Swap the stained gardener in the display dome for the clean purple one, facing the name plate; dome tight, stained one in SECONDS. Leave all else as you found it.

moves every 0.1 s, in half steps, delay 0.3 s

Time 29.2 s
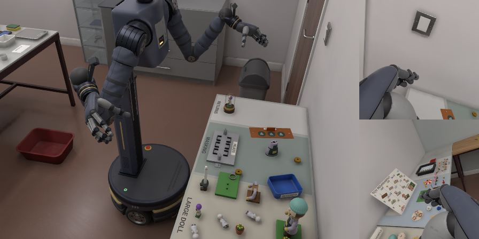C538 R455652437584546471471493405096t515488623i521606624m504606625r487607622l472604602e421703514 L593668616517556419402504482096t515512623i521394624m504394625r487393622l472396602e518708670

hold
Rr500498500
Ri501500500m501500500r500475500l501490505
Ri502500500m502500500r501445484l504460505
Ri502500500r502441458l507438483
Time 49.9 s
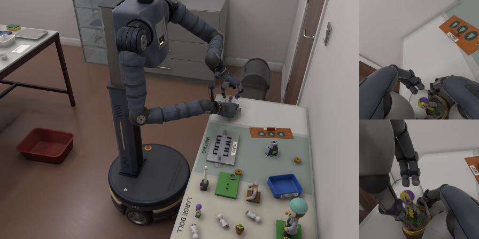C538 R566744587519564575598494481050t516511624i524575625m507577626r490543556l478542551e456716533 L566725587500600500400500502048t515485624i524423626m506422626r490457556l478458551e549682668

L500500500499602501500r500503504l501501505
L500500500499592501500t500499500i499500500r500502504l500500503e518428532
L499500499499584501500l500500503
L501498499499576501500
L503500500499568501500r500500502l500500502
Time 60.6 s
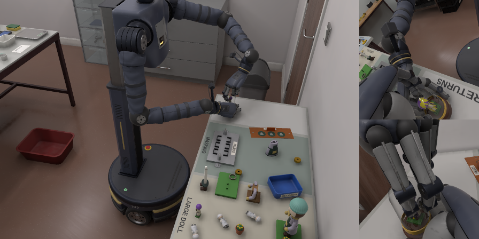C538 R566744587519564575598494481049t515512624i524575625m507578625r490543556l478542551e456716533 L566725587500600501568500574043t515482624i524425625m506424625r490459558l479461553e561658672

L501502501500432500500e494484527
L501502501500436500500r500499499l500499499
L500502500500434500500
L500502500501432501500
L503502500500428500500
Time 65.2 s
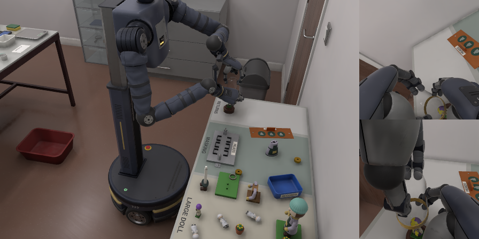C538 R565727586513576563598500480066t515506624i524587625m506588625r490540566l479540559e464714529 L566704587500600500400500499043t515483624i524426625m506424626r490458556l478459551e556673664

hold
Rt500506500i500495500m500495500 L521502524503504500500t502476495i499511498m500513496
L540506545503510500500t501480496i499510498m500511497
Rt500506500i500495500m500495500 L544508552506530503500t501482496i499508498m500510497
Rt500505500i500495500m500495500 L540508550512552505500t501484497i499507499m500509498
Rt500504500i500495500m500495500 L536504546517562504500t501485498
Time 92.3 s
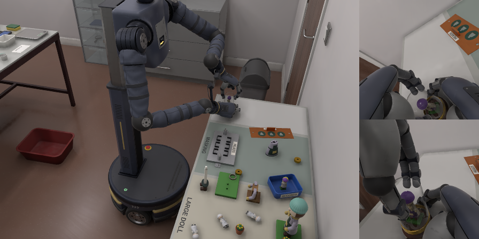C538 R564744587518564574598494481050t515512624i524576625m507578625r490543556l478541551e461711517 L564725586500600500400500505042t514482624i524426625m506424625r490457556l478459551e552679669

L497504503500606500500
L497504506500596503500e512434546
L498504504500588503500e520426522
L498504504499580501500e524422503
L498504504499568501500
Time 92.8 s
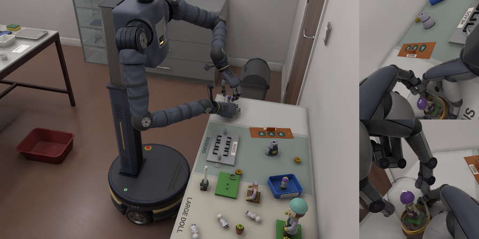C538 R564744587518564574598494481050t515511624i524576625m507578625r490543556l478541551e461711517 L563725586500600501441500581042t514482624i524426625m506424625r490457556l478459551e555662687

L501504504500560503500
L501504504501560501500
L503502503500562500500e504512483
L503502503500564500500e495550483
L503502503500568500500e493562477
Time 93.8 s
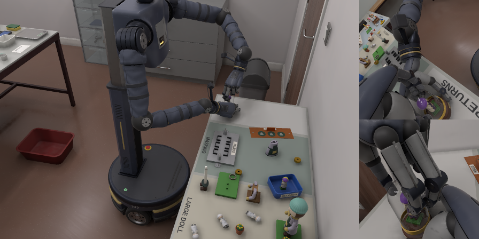C538 R564744587518564574598494481050t515511624i524576625m507578625r490543556l478541551e461711517 L564726588500600500560500580042t515482624i524426625m506424625r490457556l478459551e560657678

L503504500503606500500e507480394
L503502500501578499500
L503502500501536499500
hold
hold
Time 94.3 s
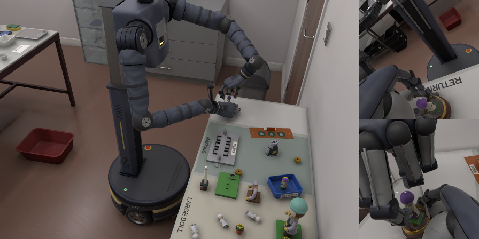C538 R564744587518564574598494481050t515511624i524576625m507578625r490543556l478541551e461711517 L564726588500600499600500493042t515482624i524426625m506424625r490457556l478459551e563657652

Lt502472493m500515496l500499500
L500502497501498499500t501486498i499507499m500507498
L500502494501494499500t500501500i500499500m500500501l500501500
L500502494500488500500t500502500i500498500m500498500l500501500
L500502497500478500500t500502500i500497500m500497500
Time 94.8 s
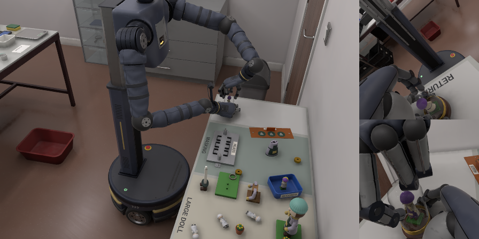C538 R564744587518564574598494481050t515511624i524576625m507578625r490543556l478541551e461711517 L564726588500600499597500477042t515482624i524426625m506424625r490457556l478459551e563656648

L500502497501444499500t500503500i500497500m500497500e502504544
L500500500500408500500t500508500i500492500m500492500r500501502l501500501
L500500503500394500500t500507500i500492500m500495500r500502504l501501503e495504602
L500498503500390500500t500504500i500495500r500502507l501502504
L501498501500392500500l500501505e485492597
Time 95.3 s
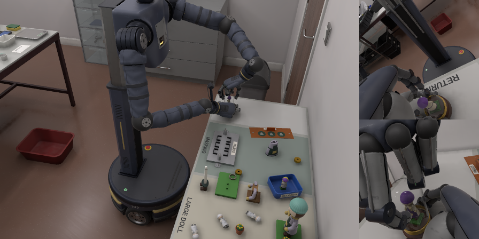C538 R564744587518564575598495481050t515511624i524576625m507578625r490543556l478541551e461711517 L564726587500600500600500500049t515486624i524422625m506421625r490457556l478459551e563657653

L500498500499396501500
L500498500497412500500r500500502l500500503e493466561
L500500500499430499500r500500502
L501498499500440500500l501500502
L499498499499442501500r500500502e499474517
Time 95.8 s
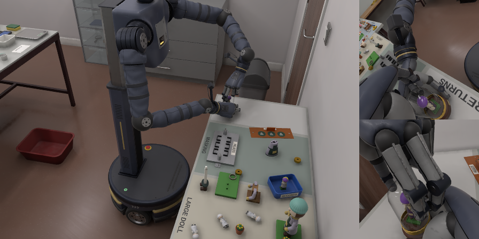C538 R564744587518564574598495481050t515511624i524576625m507578625r490543556l478541551e461711517 L564726587500600501546499589062t515492624i524415625m506416625r490459563l478461557e560654681

L497500500499442501500
L497500500500444500500
L500500500500444500500
L501500499500434500500
L503500500500420500500
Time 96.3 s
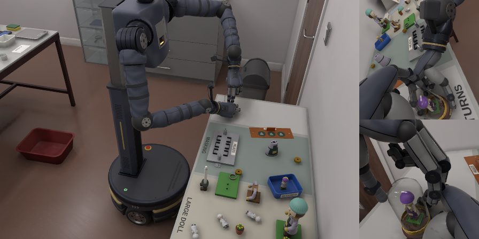C538 R564744587518564574598495481050t515511624i524576625m507578625r490543556l478541551e461711517 L564726587500600500490500600062t515492624i524415625m506416625r490459566l479461559e559650686

L503498500499408499500e487564474
L501498499501398499500
L501500499501392499500
L501500499501390499500e495560411
L501500499501402499500
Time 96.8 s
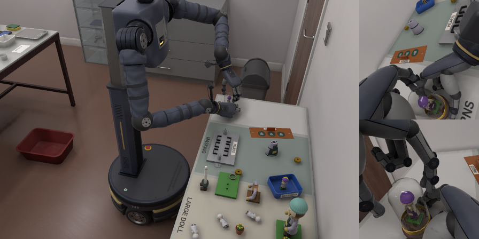C538 R564744587518564574598494481050t515511624i524576625m507578625r490543556l478541551e461711517 L564726587499600500433500574062t515492624i524415625m506416625r490459566l479461559e555663685

L499500499501442499500
L497502500503480500500
hold
hold
Lt500495500i500506500m500505500
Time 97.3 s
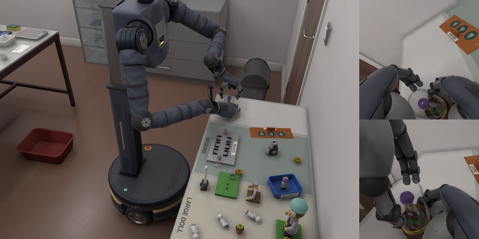C538 R564744587518564575598495481050t515511624i524576625m507578625r490543556l478541551e461711517 L564725587500600499400500495062t515492624i524415625m506416625r490459566l479461559e553678666

hold
Lt500495500i500505500m500505500
Lt500496500i500505500m500505500
Lt500496500i500505500m500505500
Lt500496500i500505500m500505500
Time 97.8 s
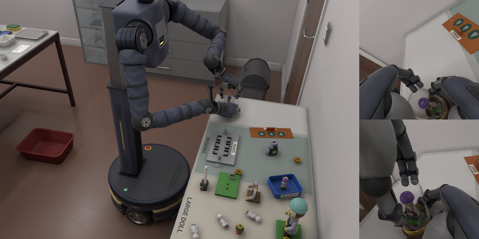C538 R564744587518564574598495481050t515511624i524576625m507578625r490543556l478541551e461711517 L564725587500600500400500495053t515488624i524420625m506420626r490459566l479461559e553677665

Lt500501500i499500500m500501500
Lt501489498i499505499m500505498r500500498l500500499
Rt499518498m500492499 Lt502478496i499510499m500510497r500500497l500500497
Lt502471493i499514497m499514495
L500500500500510500500r500500497l501500497
L501500501500546500500t502471493i499516497m499516496r500500497e509472543
L501500501500582500500m500515496l501499498
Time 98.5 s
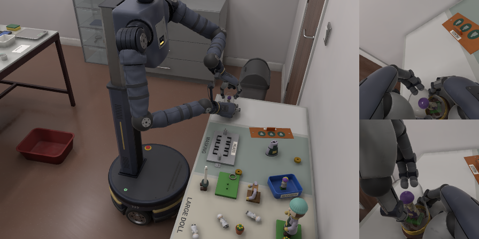C538 R564744587518564574598495481050t514511624i524576625m507578625r490543556l478541551e461711517 L564725587500600500400500495044t515483624i524424625m506424625r490459564l479461558e553677665

L501500501499596501500r500500497l500500498e509444581
L499502501499600501500
L499502501500600500500i498515497r500500497l500500498
L499502501501598501500e509434540
L499502501500586503500
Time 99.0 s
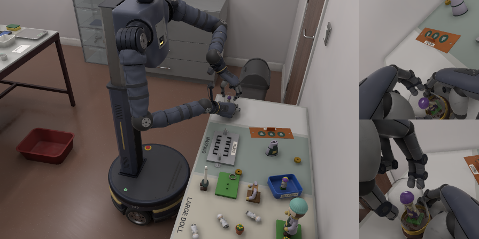C538 R564744587518564574598495481050t514511624i524576625m507578625r490543556l478541551e461711517 L564726587500600500416500554043t515483624i524425625m506426625r490459560l479460554e555666682

L499502501499572501500r499499498l500499499e520430498
L499502501499566501500
L501502501500560503500
L503502500501554501500r500498499l500499499
L503502500500552500500e504512483
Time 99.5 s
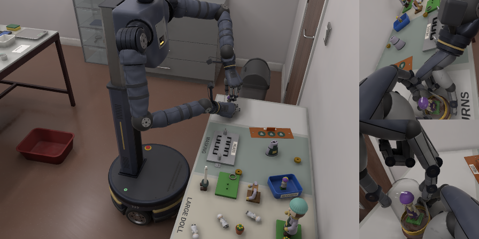C538 R564744587518564574598495481050t514511624i524576625m507578625r490543556l478541551e461711517 L564726587500600500475500597043t515483624i524425625m506425625r490459558l479460552e558651686

L501502501500560500500e493552493
L501500501500574500500e491572481
L501502501500586500500
Rt500518498 L500502500500594500500
L500502500500598500500
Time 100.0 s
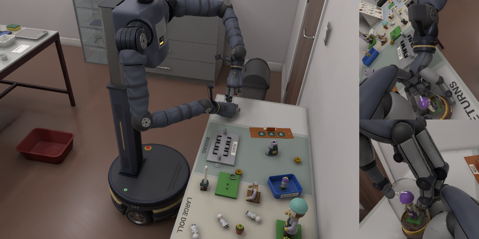C538 R564744587518564574598495481050t514511624i524576625m507578626r490543556l478541551e461711517 L564726587500600501536499593043t515483624i524425625m506426625r490457556l478458551e560654680

L500502500500598500500e513500410
L500502500500600500500
L500500500500600500500
L500500500501590499500e500488419
L501500501501552499500
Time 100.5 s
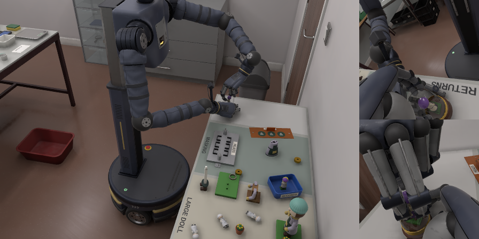C538 R564744587518564574598495481050t515511624i524576625m507578626r490543556l478541551e461711517 L564726587500600500593500538043t515483624i524425625m506426625r490457556l478458551e562657663

L501500501500516500500
L501500501500502500500
hold
Lt500479496i499511498m500510497
L501500499500498500500t500494499i500503499m500503499
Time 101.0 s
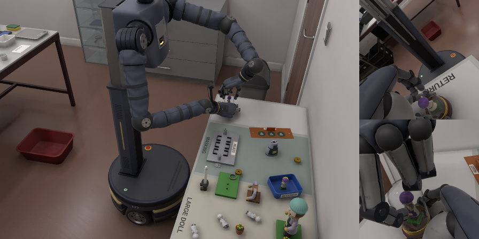C538 R564744587518564575598495481050t515511624i524576625m507578626r490543556l478541551e461711517 L564726587500600500597500477043t515483624i524425625m506426625r490457556l478458551e563656648

L500500500500496500500t500501500i500499500m500499500
L501500501500490500500t500502500i500498500m500498500
L501500501500474500500t500503500i500497500m500497500
L500502500500440500500t501504500i500496500m500496500e502504552
L500500500500408500500t501507500i500492500m500492500r500500503l500501501
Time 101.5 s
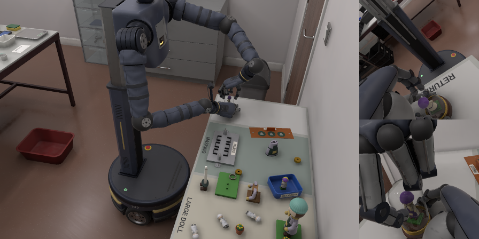C538 R564744587518564574598495481050t515511624i524576625m507578626r490543556l478541551e461711517 L564726587500600500598500479045t515484624i524424625m506424625r490457556l478458551e563656648

L501498501500394500500t500505500i500494500r500501504l501502505
L500500503500390500500i500497500m500496500r500502507l500502504e489500604
Rt501518497m499491498 L500500500499392499500r500501504l500500504
L499498499497398500500r500500503l500501504e488478579
L499498499497416500500t500499500r500500502l501501504
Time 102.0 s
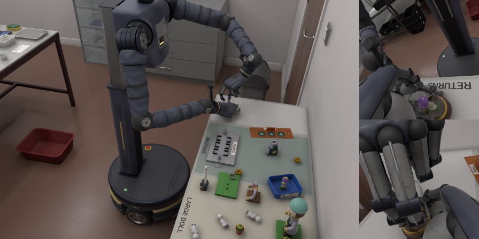C538 R564744587518564574598495481050t514511624i524576625m507578626r490543556l478541551e461711517 L564726587500600501591499541060t515491624i524416625m506416625r490457558l478459553e562658664

L500498500497434500500r500500502e497466535
L497500500500442500500
L500500500500444500500r500501501e502468511
L497500500499444501500r500501501
L497500500499444501500
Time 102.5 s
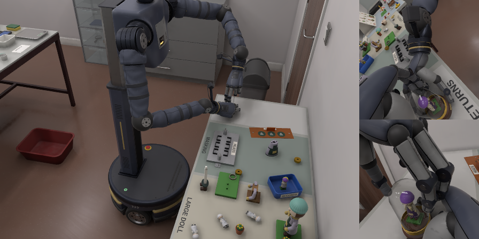C538 R564744587518564574598494481050t514512624i524576625m507578626r490543556l478541551e461711517 L564726587500600500528500596061t515491624i524415625m506415625r490459564l479461559e560651683

L500500500500444500500
L501500499500438500500r500500501
L501500499500422500500
L503500500500408500500e487564477
L503500497500398500500
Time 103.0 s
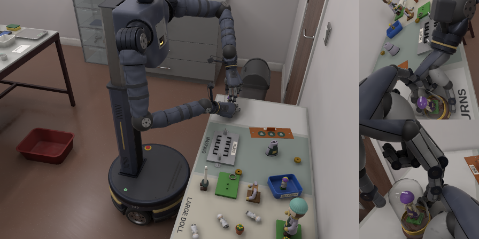C538 R564744587518564574598494481050t514512624i524576625m507578625r490543556l478541551e461711517 L564726587500600500469500595061t515491624i524415625m506415625r490460565l479461559e557654687

L503500497501394499500e498562429
L501500499501392499500
L500500500501398499500e492554410
L497500500503436500500
L499500499503478500500
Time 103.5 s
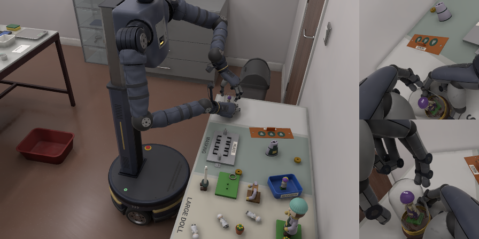C538 R564744587518564574598494481050t514512624i524576625m507578625r490543556l478541551e461711517 L564725587500600499406500533061t515491624i524415625m506415625r490460566l479461559e555672673

hold
hold
Lt500496500i500505500m500504500
Lt500495500m500505500
Lt500495500i500505500m500505500
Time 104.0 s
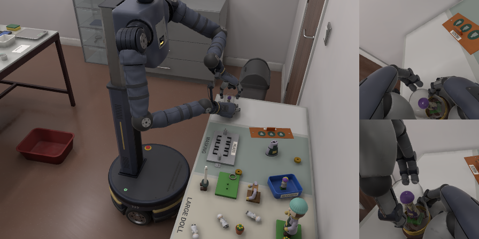C538 R564744587518564574598494481050t514512624i524576625m507578625r490543556l478541551e461711517 L564725587500600500400500495061t515491624i524415625m506415625r490460566l479461559e554676666

Lt500496500i500505500m500505500
Lt500496500i500505500m500505500
Rt502518498 Lt500496500i500505500m500505500
Lt500501500i499500500m500505500
Lt500495499i499502499m500502499
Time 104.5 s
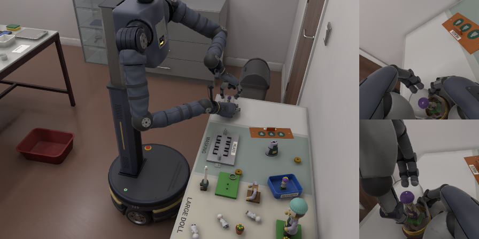C538 R564744587518564574598494481050t514512624i524576625m507578625r490543556l478541551e461711517 L564725587500600500400500495048t515485624i524422625m506422625r490460566l479461559e554676665

Lt501484498i499508499m500507498r500500497l500499498
Lt502473494i499513498m500511496l501500497
L500500500500506500500t502472493i499514498m500513496r500500497l501500497
L500500500500542500500t502471493i499516497m500515496r500500497l501499498
L500500500500580500500r500500497l500500498e511456571
L501502501500596500500r500500497l500500498
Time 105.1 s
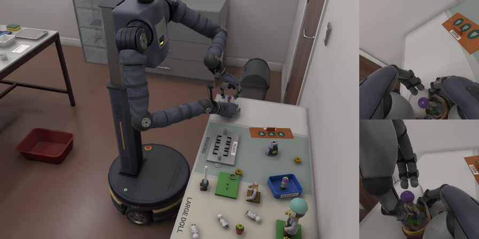C538 R564744587518564574598494481050t515512624i524576625m507578625r490543556l478541551e461711517 L564725587500600500400500496043t515482624i524424625m506424625r490460564l479461557e554676665

L501502501499600501500r500500497l500500498
L499500501499600501500e504438564
R500502500501500501500 L499502501499598501500r500499497l500499498
L499502501499586501500
L499502501499572501500e520426495
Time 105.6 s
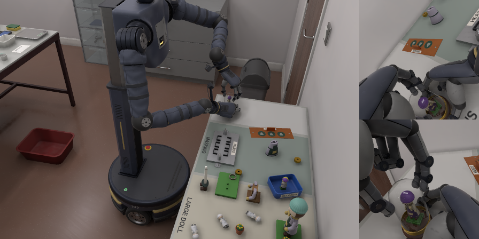C538 R564744587519564574598494481050t515511624i524576625m507578625r490543556l478541551e461711517 L564726587500600501433500574042t515483624i524425625m506425625r490460559l479460554e556662684

L499502501500566503500r499499499l500499499
L500502500501560501500
L503502500500554500500
L503500500500552500500t503471493r500499499l500499499e502512490
L500500500500556500500e493554498
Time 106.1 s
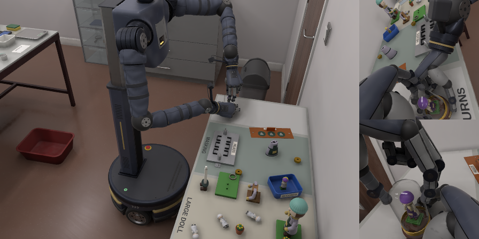C538 R564744587519564575598494481050t515511624i524576625m507578625r490543556l478541551e461711517 L564726587500600500497500600042t515482624i524425625m506425625r490458557l478459552e561643683

L500502500500570500500e491574487
L500502500500582500500
L500502500500592500500
L500502500500598500500
Rt500519498 L500502500500600500500
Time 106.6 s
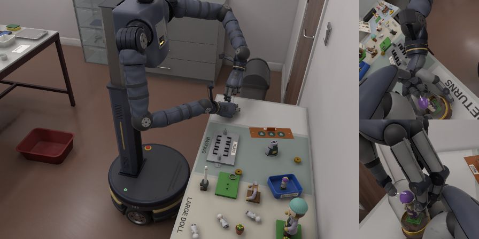C538 R564744587519564575598494481050t515511624i524576625m507578625r490543556l478541551e461711517 L564726587500600500548500588042t515482624i525425625m506425625r490458556l478458551e560652680

L500502500501600499500e511494404
L500500500501600499500
L501500501501594499500
L501500501500560500500
L501500501501522501500
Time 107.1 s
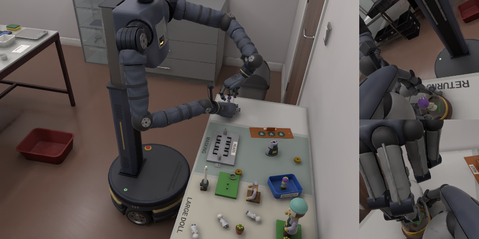C538 R564744587519564575598494480050t515511624i524576625m507578625r490543556l478541551e461711517 L564726587500600500600500504042t515483624i525425625m506425625r490458556l478458551e563656654

hold
hold
L500500500501498499500t502476495i498512498m500511497
Rt500528495i498487497m500487497 L500500500500496497500t501491499i499505499m500504499
Rt501535492i498483496m500484496 L500500500500490500500t500501500i500499500m500499500e501494510
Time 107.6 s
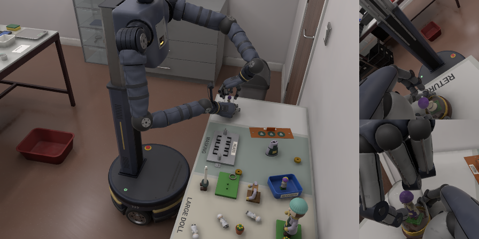C538 R564744587519564575598494481050t515511624i524576625m507578625r490543556l478541551e461711517 L564726587499600500597501477042t515483624i525425625m506425625r490458556l478458551e563656647

Rt501536492 L501500501500478500500t500502500i500498500m500498500e502496517
Rt502537491i498482496m499482495 L501502501500444500500t501502500i500497500m500497500
L500502500500408500500t501503500i500496500m500497500e500508584
L501500501500394500500t501508500i500492500m500492500r500502503l500501501
L501498501497392500500t500506500i500494500m500494500r500502506l501503503e490496606
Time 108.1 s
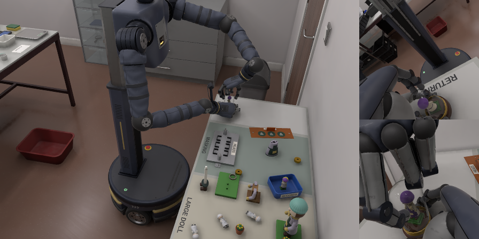C538 R564744587518564575598495481049t514512624i524575625m507578625r490543556l478541551e461710517 L564726587500600501600500500048t515486625i524422625m506422626r490458556l478458551e563656653

L500498500497392500500r500502506l500501504
L499498499499396501500i499499500r500500503l500501503
L499500499499414501500t500499500r500500502l500500502e491472556
L500498500499434499500r500500502l501502503
L500498500499442499500
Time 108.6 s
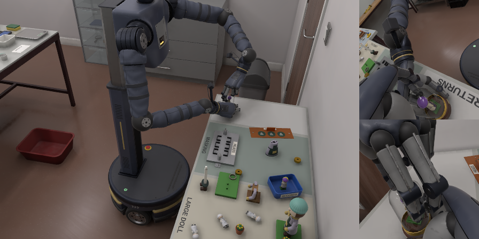C538 R564744587518564575598495481049t514513624i524575625m507578625r490543556l478541551e461711517 L564726587500600501553499585061t515492625i524415625m506416626r490460562l478460555e560655678

L499500499500444500500r500500502l501501503e502464514
L500500500499446501500r500500502
L499500499499446501500r500500502
L497502500501446501500l500499501
Rt504536491m499481495 L501500501500442500500
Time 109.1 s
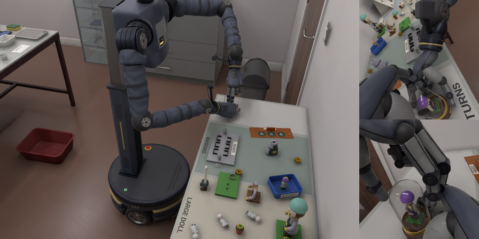C538 R564744587518564575598495481049t514513624i524575625m507578625r490543556l478541551e461711517 L564726587501600501503499600061t515491625i523415625m506415625r490460564l479462558e560647684

L503500500500428500500e486554502
L501500499500412500500
L503498497500402497500
L503498497501394499500e496564436
L501500499500390500500
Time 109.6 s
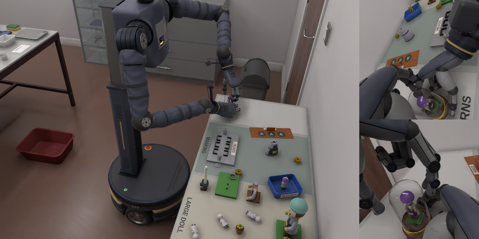C538 R564744587518564575598494481049t515513624i524575625m507578626r490543556l478541551e461711517 L564726587499600500446499584061t515491625i523415625m506415626r490460566l479461559e557655687

L501500499501392499500e495556408
L499502499503424500500
L499500499503468500500
hold
hold
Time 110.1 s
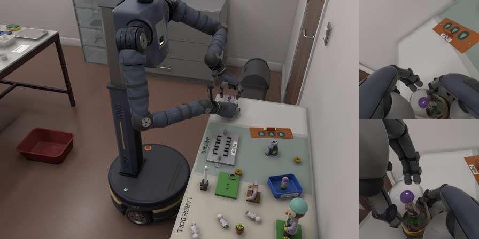C538 R564744587518564575598494481049t515513624i524575625m507578626r490543556l478541551e461711517 L564725587500600499400500502061t515491625i523415625m506415625r490460566l479461559e555673670

Lt500499500i500502500m500502500
Lt500496500i500505500m500505500
Lm500505500
Lt500496500i500505500m500505500
Lt500496500i500505500m500505500
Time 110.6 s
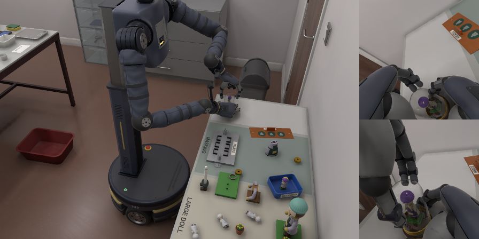C538 R564744587518564575598494481048t515513624i524574625m507578626r490543556l478541551e461711517 L564725587500600500400500495059t515491625i523416625m506416626r490460566l479461559e555675665

Lt500496500i500505500m500505500
Lt499496500i500505500m500501500
Lt500499500i500501500m500502500
Lt501486498i500507499m500508498r500500498l500500499
Lt502473494i499513498m500514496r500500497l501500497
L500502500500502500500t503466490i498517496m500517494
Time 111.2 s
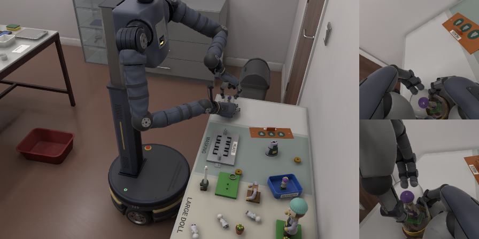C538 R564744587519564575598494481048t515513624i524574625m507578626r490543556l478541551e461711517 L564725587500600500400500495046t515484625i524423626m506424626r490460566l479461559e555675665

L500502500500528500500i498517496m500517494r500500497l501499497
L500500500500564500500t502466490i498519496m500519494r500500497
R501502501 L501500501500586500500l500500498e509452573
L500502500500592500500r500500497l500500498
L500502500499592501500e502444565
L499502501499590501500r500499497l500499498
L499502501499590501500
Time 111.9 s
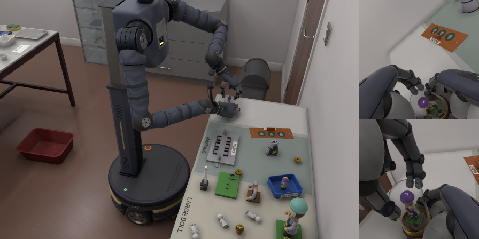C538 R564744587519564575598494481048t515512624i524574625m507578626r490543556l478541551e461711517 L564725587500600501407500536043t516482624i524425625m506425625r490460561l479460555e556669675

L497502500500590503500e518426505
L497502500500576503500r500499498l500499498e525416486
L500502500499560501500
L501502501500552500500
L501502501500550500500t504466490r499498499
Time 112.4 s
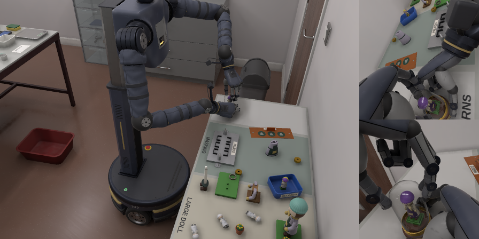C538 R564744587519564575598494481048t515512624i524574625m507577626r490543556l478541551e461711517 L564726587500600501474499596043t515482624i524425625m506424625r490459558l479459552e560647685

L501502501500550500500
L500502500500550500500
L499500501500534500500
L499500501500514500500
hold
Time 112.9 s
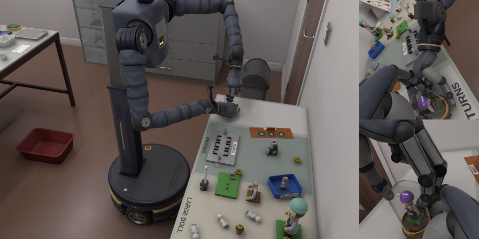C538 R564744587519564575598494481049t515512624i524574625m507577626r490543556l478541551e461711517 L564726587500600500518500598043t516482624i524425625m506425625r490457556l478458551e562642681

hold
L500500500501518501500
L500502500501536501500e502518482
L499502499500542500500
L497500500500544500500
